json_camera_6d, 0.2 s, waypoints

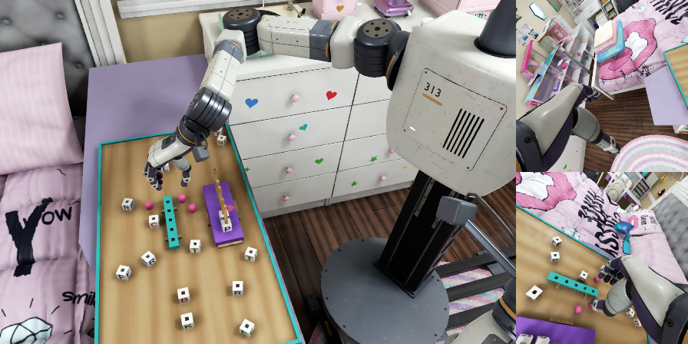R -203 26 898, -1 69 72, -100 6 -7, 42, tips 15 18 124, 21 75 125, 4 75 125, -13 76 122, -28 78 109. L 174 240 399, -1 70 72, 77 -45 45, 96, tips 15 12 123, 21 -106 124, 4 -106 125, -13 -107 122, -28 -104 102. Base. Camera 1546, 1 -70 -72
{"right": {"position": [-0.203, 0.026, 0.898], "rotation": [0.096, 0.722, -0.685, -0.995, 0.061, -0.075], "gripper": 0.042, "thumb": [0.015, 0.018, 0.124], "index": [0.021, 0.075, 0.125], "middle": [0.004, 0.075, 0.125], "ring": [-0.013, 0.076, 0.122], "little": [-0.028, 0.078, 0.109]}, "left": {"position": [0.174, 0.240, 0.399], "rotation": [-0.639, -0.557, 0.532, 0.770, -0.454, 0.449], "gripper": 0.096, "thumb": [0.015, 0.012, 0.123], "index": [0.021, -0.106, 0.124], "middle": [0.004, -0.106, 0.125], "ring": [-0.013, -0.107, 0.122], "little": [-0.028, -0.104, 0.102]}, "base": [0.000, 0.000, 0.000]}

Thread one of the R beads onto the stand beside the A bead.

{"right": {"position": [-0.303, 0.037, 0.939], "rotation": [-0.067, 0.718, -0.693, -0.998, -0.059, 0.036], "gripper": 0.043, "thumb": [0.015, 0.017, 0.124], "index": [0.021, 0.076, 0.125], "middle": [0.004, 0.076, 0.125], "ring": [-0.013, 0.075, 0.122], "little": [-0.028, 0.077, 0.109]}, "left": {"position": [0.174, 0.241, 0.399], "rotation": [-0.639, -0.557, 0.531, 0.769, -0.454, 0.449], "gripper": 0.096, "thumb": [0.015, 0.012, 0.123], "index": [0.021, -0.106, 0.124], "middle": [0.004, -0.106, 0.125], "ring": [-0.013, -0.107, 0.122], "little": [-0.028, -0.104, 0.102]}, "base": [0.000, 0.000, 0.000]}
